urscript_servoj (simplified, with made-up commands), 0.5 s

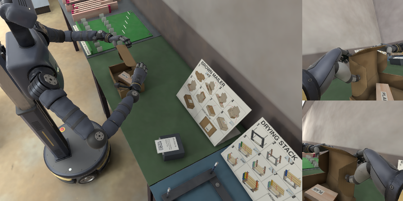R joints 40 53 -57 102 -9 17 93, 554 -87 998, 24 82 -52, 57 31 76, 56, tips 15 11 124, 21 83 125, 4 83 125, -12 83 122, -27 86 109. L joints 21 47 -30 103 136 -25 -59, 550 126 997, 28 -82 -50, -59 27 -76, 58, tips 15 -10 125, 21 -83 125, 4 -82 125, -12 -83 122, -27 -85 109. Torso joints 697. Base. Camera 261 -1010 1933, 24 57 -79, 92 -39 0
right: servoj([0.7030, 0.9248, -0.9968, 1.7805, -0.1505, 0.3016, 1.6214])
right: rq_move(105)
right: set_thumb([0.015, 0.011, 0.124])
right: set_index([0.021, 0.083, 0.125])
right: set_middle([0.004, 0.083, 0.125])
right: set_ring([-0.012, 0.083, 0.122])
right: set_little([-0.027, 0.086, 0.109])
left: servoj([0.3676, 0.8268, -0.5227, 1.7928, 2.3759, -0.4419, -1.0274])
left: rq_move(102)
left: set_thumb([0.015, -0.010, 0.125])
left: set_index([0.021, -0.083, 0.125])
left: set_middle([0.004, -0.082, 0.125])
left: set_ring([-0.012, -0.083, 0.122])
left: set_little([-0.027, -0.085, 0.109])
set_torso([0.697])
set_base([0.000, 0.000, 0.0000])

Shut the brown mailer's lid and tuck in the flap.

right: servoj([0.2755, 0.7766, -0.6093, 1.8163, -0.2557, 0.4682, 1.1732])
right: rq_move(108)
right: set_thumb([0.015, 0.012, 0.125])
right: set_little([-0.028, 0.086, 0.109])
left: servoj([0.0827, 0.6076, -0.2385, 1.8153, 2.3983, -0.6408, -1.5616])
left: rq_move(163)
left: set_thumb([0.016, -0.026, 0.123])
left: set_index([0.021, -0.074, 0.124])
left: set_middle([0.004, -0.078, 0.124])
left: set_ring([-0.012, -0.077, 0.122])
left: set_little([-0.027, -0.079, 0.109])
